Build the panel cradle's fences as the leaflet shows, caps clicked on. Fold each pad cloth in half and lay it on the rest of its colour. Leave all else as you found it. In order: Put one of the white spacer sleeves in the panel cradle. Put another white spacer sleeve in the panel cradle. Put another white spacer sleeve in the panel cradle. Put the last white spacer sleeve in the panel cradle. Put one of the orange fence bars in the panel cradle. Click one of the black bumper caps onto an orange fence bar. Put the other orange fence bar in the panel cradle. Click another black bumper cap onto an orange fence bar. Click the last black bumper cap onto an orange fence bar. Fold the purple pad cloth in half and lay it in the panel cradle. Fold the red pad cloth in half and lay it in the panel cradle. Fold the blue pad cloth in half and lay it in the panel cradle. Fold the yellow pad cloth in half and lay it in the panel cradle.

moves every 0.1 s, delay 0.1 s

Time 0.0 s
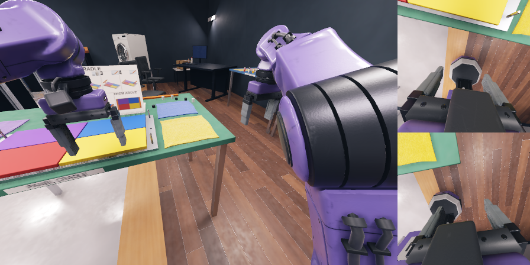C533 R553554356500600500593500536094e533514276 L440551316500600500593500536094e412520240 E479532

hold
R500498500 L500499500
R500495500e500495500 L500495500e500495500
R500489500e500489500 L500489500e500489500
R500483500e499482500 L500483500e500482500
R500477499e500476500 L500476499e500476500
R500471499e501473500 L500471500e501472500
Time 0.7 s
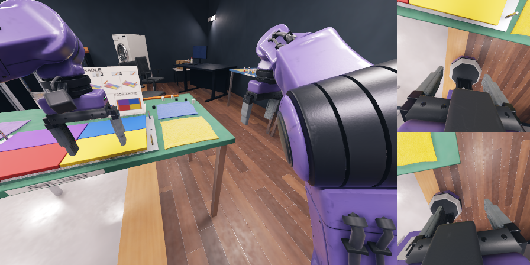C533 R553553356500600500593500536094e533514276 L440551316500600500593500536094e412520240 E479532

R500465500e503470500 L500465500e503470500
R500464500e503470501 L500465500e503469500
R500467500e502470501 L500466500e502470500
R500469500e501471500 L500469500e501470500
R500472500e500471500 L500472500e500471500
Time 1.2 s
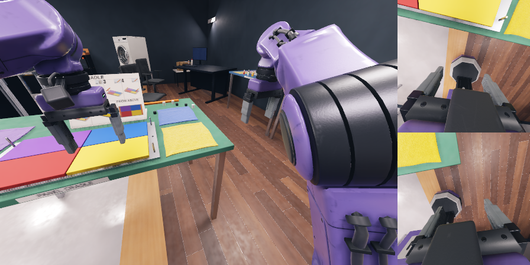C533 R553552356500600500593500536094e534514276 L440549316500600500593500536094e413519240 E479532

R500471500e500471500 L500472500e500471500
R500472500e499471500 L500473500e499471500
R500471500e499471500 L500471500e499471500
R500470500e500470500 L500470500e500470500
R500471500e500470500 L500470500e500470500
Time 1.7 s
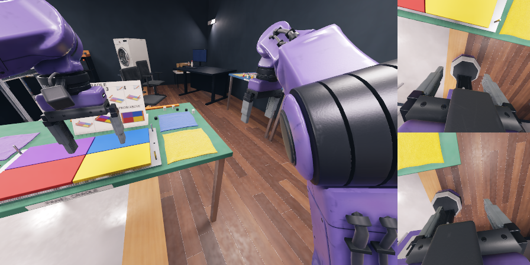C533 R553552356500600500593500536094e534514276 L440550316500600500593500536094e413519240 E479532

R500470500e500470500 L500470500e500470500
R500470500e500470500 L500470499e500470500
R500469500e500470500 L500470500e500470500
R500469500e500470500 L500470500e500470500
R500470500e500470500 L500470500e500470500
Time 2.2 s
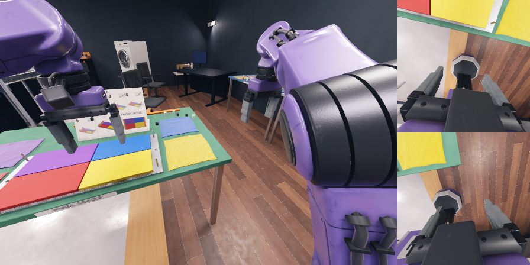C533 R553552356500600500593500536094e534512276 L440549316500600500593500536094e413518240 E479532

R500472500e499470500 L500471500e499471500
R500471500e500470500 L500470500e500470500
R500471500e500470500 L500471500e499470500
R500470500e500470500 L500470500e500470500
R500470499e500470500 L500470499e500470500
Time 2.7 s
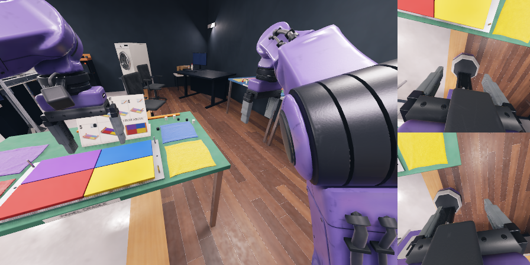C533 R553552356500600500593500536094e534514276 L440550316500600500593500536094e413519240 E479532

R500472499e499471500 L500472499e499471500
R500476500e497472499 L500477500e497472500
R500483500e497478500 L500483500e496478500
R500490500 L500490500
hold
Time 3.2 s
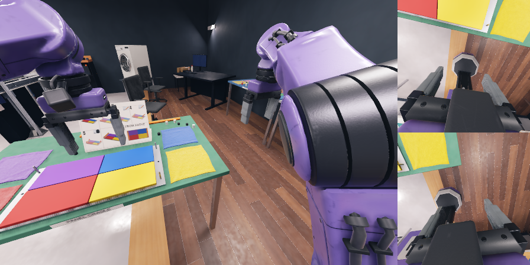C533 R553553356500600500593500536094e533514276 L440551316500600500593500536094e412519240 E479532

hold
hold
hold
B500500497
B500500492
B500500484
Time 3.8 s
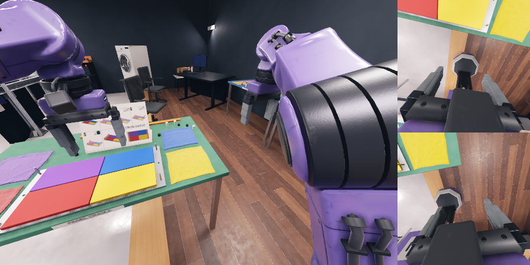C533 R553554356500600500593500536094e533514276 L440551316500600500593500536094e412520240 E479532

B500500477
R502500500 B500500470
L501499501 B500500463
B500500456
B500500450
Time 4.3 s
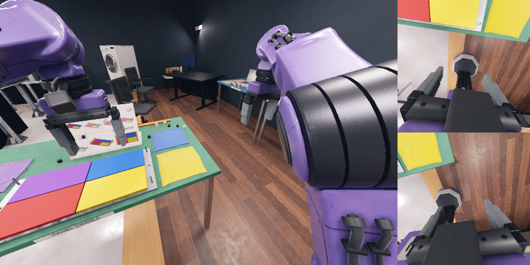C533 R553554356500600500593500536094e533514276 L440551316500600500593500536094e412520240 E479532

L501500500 B500500444
B500500439
R501499499 B500500434
L501499500 B500500429
B500500424
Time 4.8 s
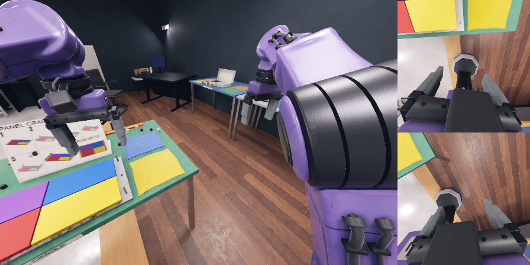C533 R553554356500600500593500536094e533514276 L440551316500600500593500536094e412520240 E479532

B500500420
R501500500 B500500417
R501500500 L501500500 B500500415
B500500412
B500500411
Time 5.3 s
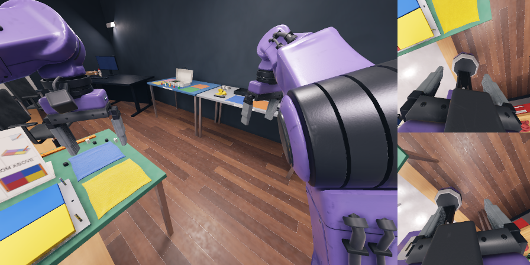C533 R553553356500600500593500536094e533514276 L441551316500600500593500536094e412520240 E479532

B500500409
B500500409
B500500409
B500500410
B500500411
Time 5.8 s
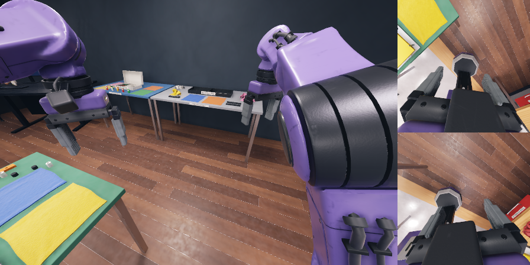C533 R553553356500600500593500536094e533514276 L441551316500600500593500536094e413520241 E479532

B500500413
B500500415
B500500419
B500500422
B500500427
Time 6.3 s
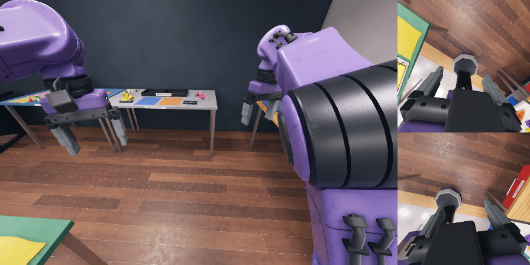C533 R553553356500600500593500536094e535514275 L441551316500600500593500536094e413520243 E479532

B500500431
B500500436
B500500442
B500500448
L499500499 B500500454
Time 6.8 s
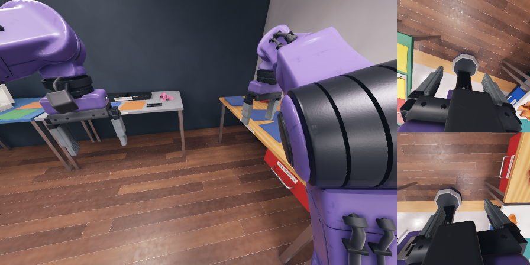C533 R553553356500600500593500536094e533514276 L441551316500600500593500536094e412520241 E479532

B500500460
R499500500 B500500467
R498500500 B500500474
B500500481
L499500499 B500500488
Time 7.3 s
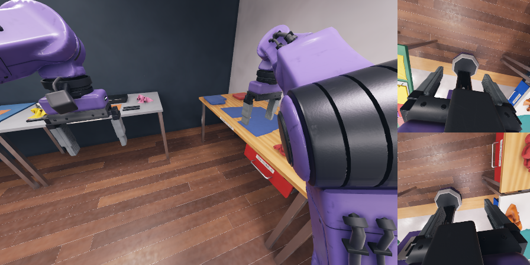C533 R553553356500600500593500536094e533514275 L440551316500600500593500536094e412520241 E479532

R498499500
hold
hold
R500500500
hold
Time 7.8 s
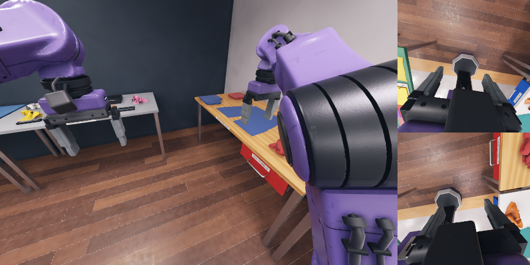C533 R552553356500600500593500536094e533514276 L440551316500600500593500536094e412520240 E479532

L500499500
hold
hold
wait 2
E502500
E514499
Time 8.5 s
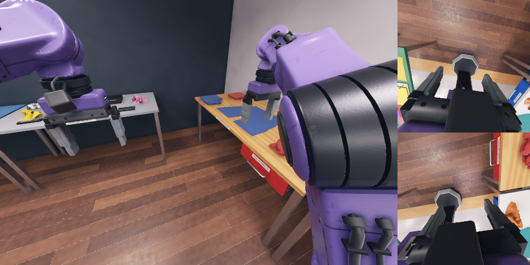C533 R553553356500600500593500536094e533514276 L440551316500600500593500536094e412520240 E479532

E536499
E566498
E596497
E624495
E647494
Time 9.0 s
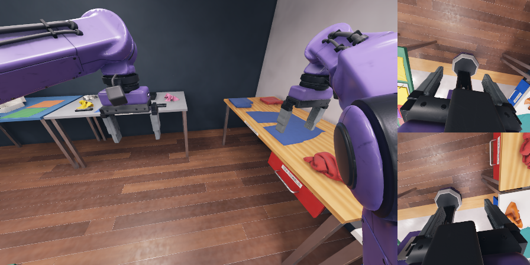C532 R585554338500600500600500509094e545514265 L466551329500600500600500509094e419520264 E495532

E664494
E675494
E678494
E674494
E662494
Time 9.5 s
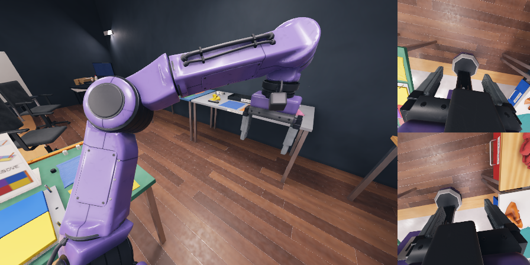C530 R638554237500600500572500431094e558515220 L554552321500600500572500431094e473520314 E544530

E644495
E619496
E590497
E557498
hold
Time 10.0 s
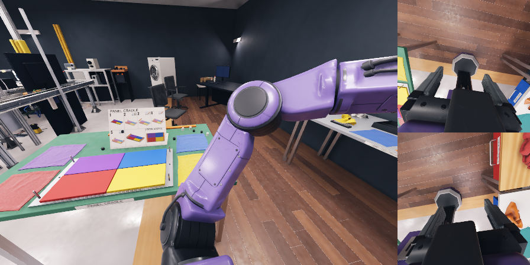C529 R614555150500600500514500401094e540515187 L600552268500600500514500401094e532521312 E582529

hold
hold
hold
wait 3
B502500500
B508500500
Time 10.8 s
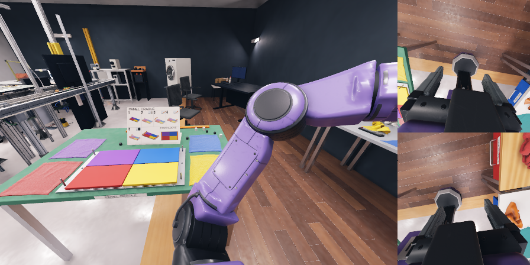C529 R609555143500600500507500400094e537515184 L602552262500600500507500400094e538521310 E586529

B516500500
B524500500
B531500500
B538500500
B545500500
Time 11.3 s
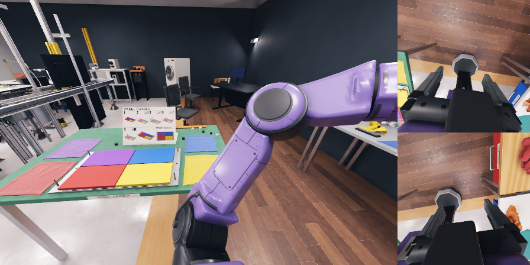C529 R609555142500600500507500400094e538515184 L602552262500600500507500400094e538521310 E586529

B551500500
B557500500
B562500500
B566500500
B570500501
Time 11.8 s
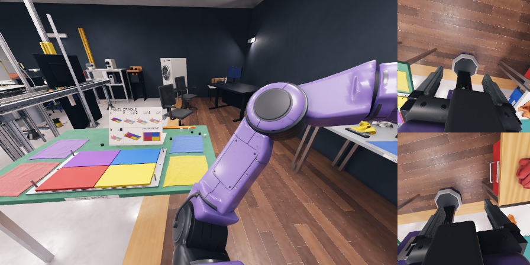C529 R609555142500600500507500400094e534515184 L602552262500600500507500400094e535521310 E586529

B573500501
B576500500
B577500500
B577500500
B577500500
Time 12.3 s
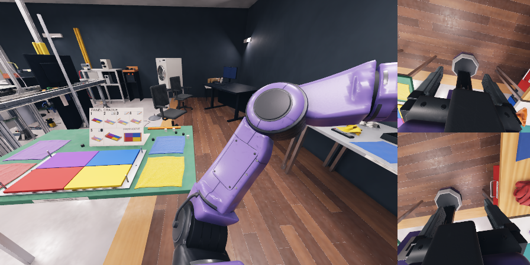C529 R609555142500600500507500400094e533515184 L602552262500600500507500400094e534521310 E586529

B576500500
B575500500
B572500501
B569500500
B565500500
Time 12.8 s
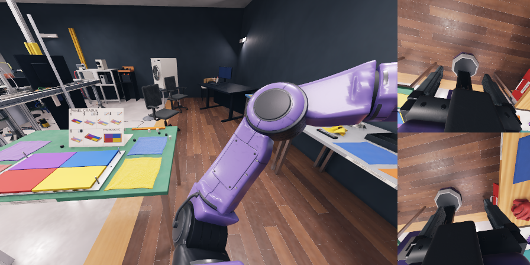C529 R609555143500600500507500400094e533515184 L602553262500600500507500400094e534521310 E586529

B560500500
B555500501
B549500500
B543500500
B536500500
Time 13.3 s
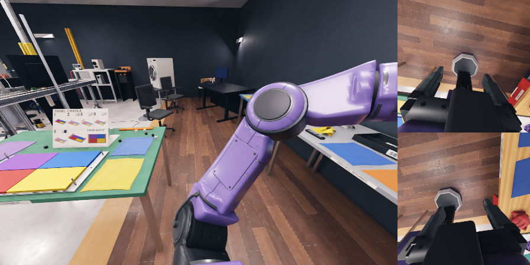C529 R609555143500600500507500400094e535515184 L602553262500600500507500400094e535521310 E586529

B528500500
B521500500
B513500500
hold
B502500502
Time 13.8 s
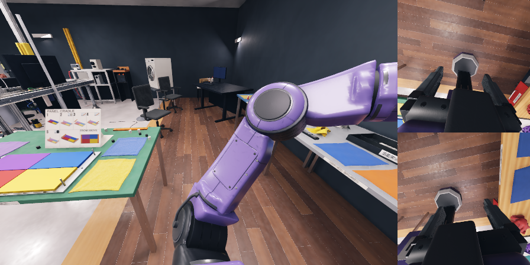C529 R609555143500600500507500400094e536515184 L602553262500600500507500400094e537521310 E586529

B504500505
B508500510
B511500514
B514500518
B518501522
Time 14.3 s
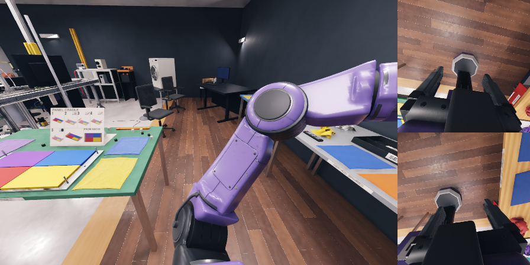C529 R609555142500600500507500400094e536515184 L602552262500600500507500400094e538521310 E586529

B521501526
R500500501 L500500501 B524501529
B527501532
B531501537
R502500501 B534501540
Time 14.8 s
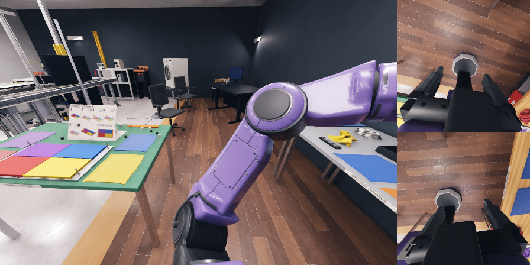C529 R609555143500600500507500400094e535515184 L602552262500600500507500400094e538521310 E586529

B536502544
L500500501 B539502548
B542502551
B545502553
B548503558
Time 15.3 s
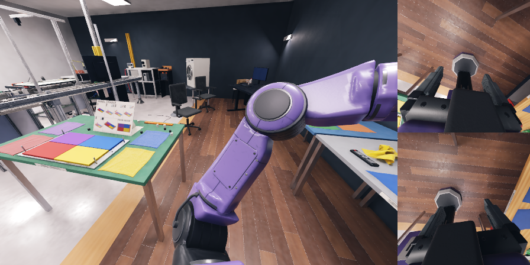C529 R609555143500600500507500400094e535515183 L602552262500600500507500400094e537521309 E586529

B550503562
B553503563
R500500502 B555504566
L500500501 B557504570
B559504572
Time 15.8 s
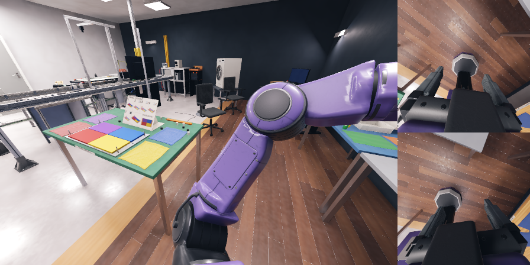C529 R609555143500600500507500400094e533515183 L602552262500600500507500400094e537521309 E586529

R500499502 B561504573
B564505577
B565505580
L500500502 B567505580
B568506582
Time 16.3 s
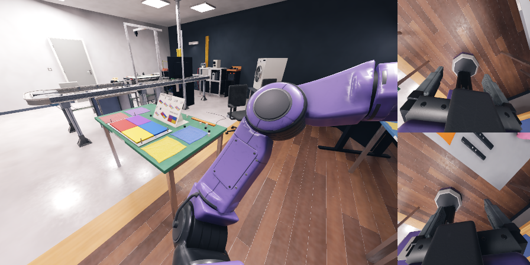C529 R609555143500600500507500400094e533515183 L602552262500600500507500400094e537521309 E586529

B570506585
B571506586
B572506586
B573507589
R500500502 B575507590
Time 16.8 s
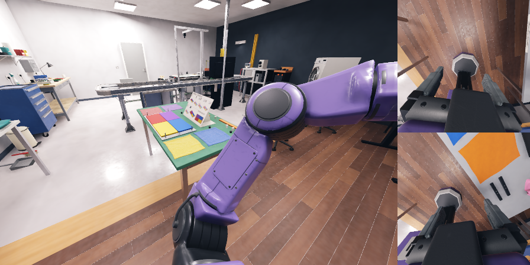C529 R609555143500600500507500400094e537515185 L602552262500600500507500400094e538521311 E586529

B576507590
B576507590
B576507592
L499500502 B576507592
B576508592
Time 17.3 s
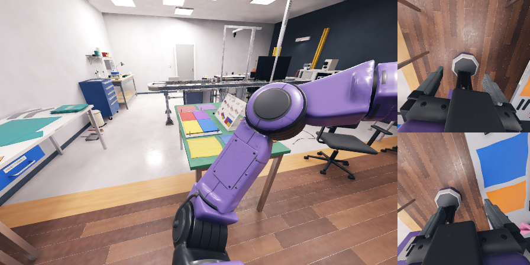C529 R609555143500600500507500400094e532515183 L602552262500600500507500400094e536521309 E586529

B576508592
B576507589
B576507587
B576507588
B576507589
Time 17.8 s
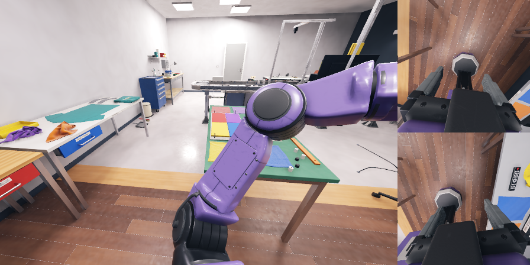C529 R609555143500600500507500400094e532515183 L602552262500600500507500400094e537521309 E586529

B575507586
B574506586
B572506584
B571506583
B570506582
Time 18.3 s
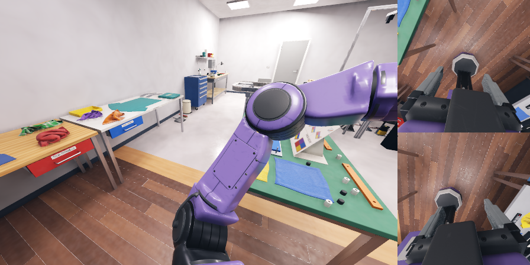C529 R609555143500600500507500400094e532515183 L602553262500600500507500400094e536521309 E586529

B569505579
R500499501 B568505577
B566505576
B564505575
B562504572
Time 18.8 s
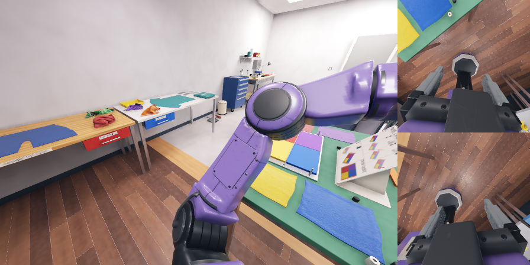C529 R609555143500600500507500400094e533515183 L602553262500600500507500400094e536521309 E586529

B561504569
B559503567
R499500500 B556503566
B554503563
B552503561
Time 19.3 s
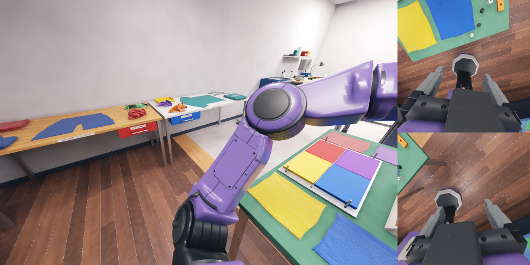C529 R609555143500600500507500400094e533515183 L602553262500600500507500400094e537521309 E586529

B549502557
R499499500 B546502554
L499500499 B544502552
B542502550
B539502546
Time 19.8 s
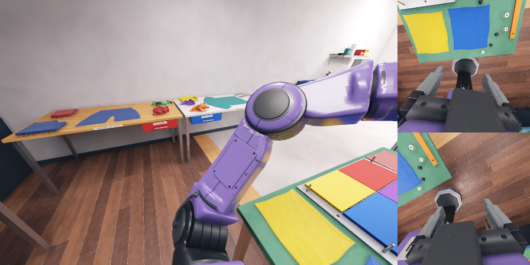C529 R609555143500600500507500400094e537515184 L602552262500600500507500400094e538521311 E586529

B536501542
L499499500 B533501537
B530501534
B527501532
B523501527
